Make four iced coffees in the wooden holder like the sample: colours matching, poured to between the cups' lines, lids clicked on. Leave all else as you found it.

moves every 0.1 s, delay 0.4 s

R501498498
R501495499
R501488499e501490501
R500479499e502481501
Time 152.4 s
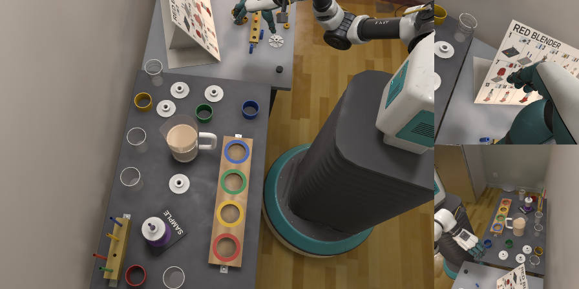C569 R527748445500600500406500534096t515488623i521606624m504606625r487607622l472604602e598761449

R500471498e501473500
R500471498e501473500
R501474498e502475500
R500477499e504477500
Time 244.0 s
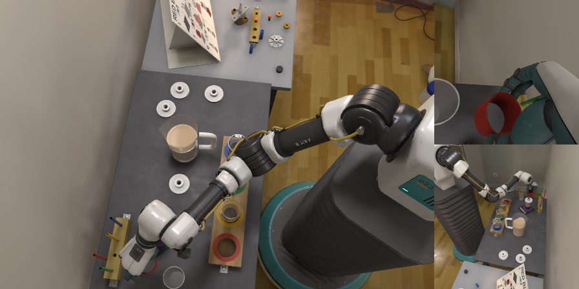C569 R450783272499600500439500421053t515511624i524578625m506579625r490543556l478542551e525747340

R550492507500485499500
R555495505500484499500
R558497505500483499500
R558497507500483500500
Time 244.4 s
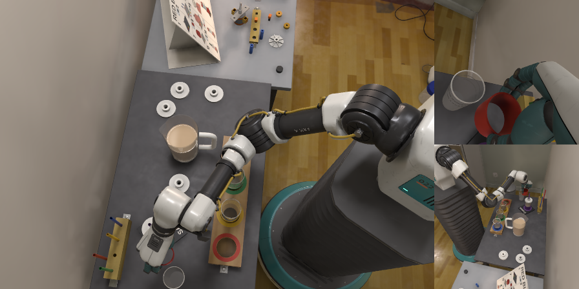C569 R463777278499600500451500413053t515511624i524578625m506579625r490543556l478542551e526745355

R554498508500485500500t502513499i499494499
R546501509500488499500
R536508508500491499500
R527518506500493499500
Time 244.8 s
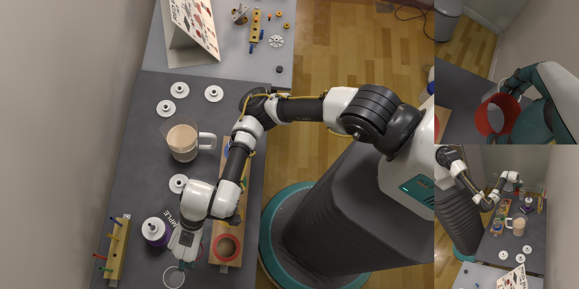C569 R484775280500600500471500404053t515511624i524578625m506579625r490543556l478542551e529741370

R520530504500494499500
R514539502500496499500
R509540501500497500500
R505532500
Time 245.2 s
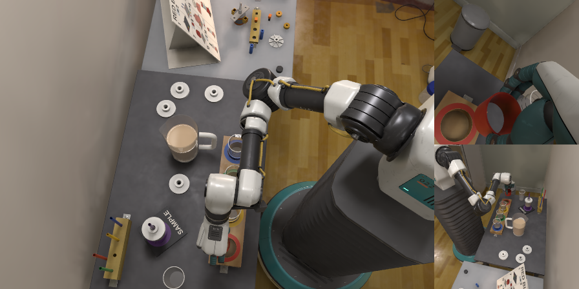C569 R501777284499600500486500401053t516511624i524578625m506578625r490543556l478542551e531736381

R502520499
hold
Rt500513499
hold
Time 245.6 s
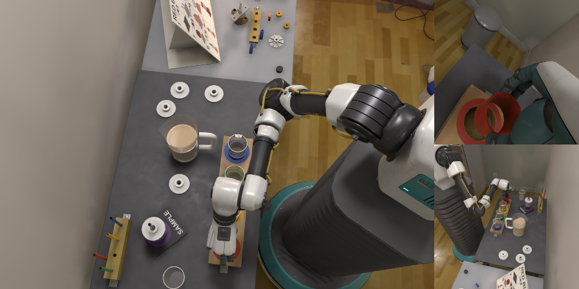C569 R506791285500600500491500400053t516511624i524578625m506578625r490543556l478542551e544746379

hold
hold
R500499499
R500499498
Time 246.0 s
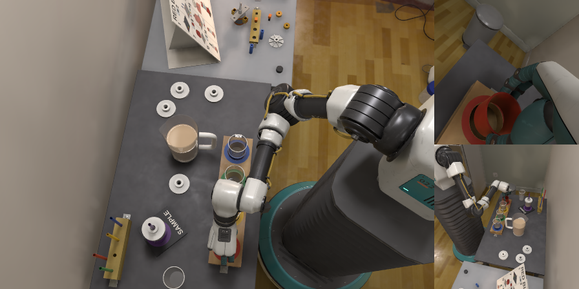C569 R506795285500600500492500400053t516511624i524578625m506578625r490543556l478542551e548749377

hold
R500499498
hold
hold
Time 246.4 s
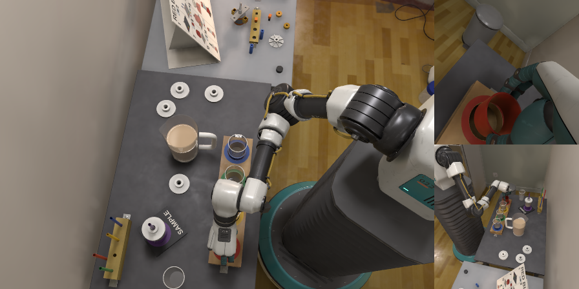C569 R506795285500600500492500400053t516511624i524578625m506578625r490543556l478542551e548749377

hold
R500502499
R500506499500500501500
R500511499
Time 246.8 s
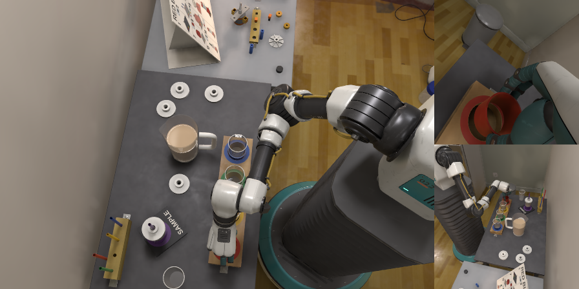C569 R506795285500600500491500400053t516511624i524578625m506578625r490543556l478542551e547750377

R500514499500500502500
R500516499
R500516499
R501513499t499513499
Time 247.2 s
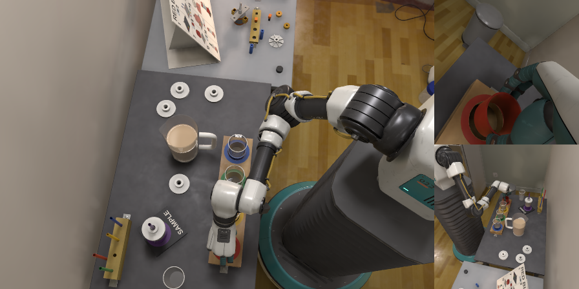C569 R505797285499600500492500400053t516511624i524578625m506578625r490543556l478542551e548750376

R501509499t499510500i499496500m500495499
Rt500503500i500499500m500498500
Rt501499500i500501500m500501500
Rt501497500i500503500m500503500
